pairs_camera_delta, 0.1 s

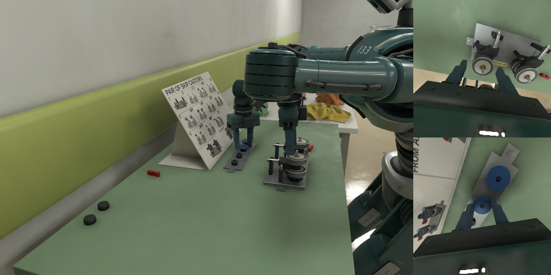R 136 27 1128, 4 94 34, 94 -15 31, 40. L 241 24 864, 14 95 30, 33 -33 88, 66. Base. Camera 1290, -4 -94 -34

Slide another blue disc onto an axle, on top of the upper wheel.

R: position x=+0 y=+0 z=+0 rotation rx=+0.0 ry=+0.0 rz=+0.1 grip=-10 | L: position x=-48 y=+4 z=-4 rotation rx=+2.0 ry=-2.5 rz=+4.0 grip=-21 | base forward=+0 left=+0 turn_left=+0.0
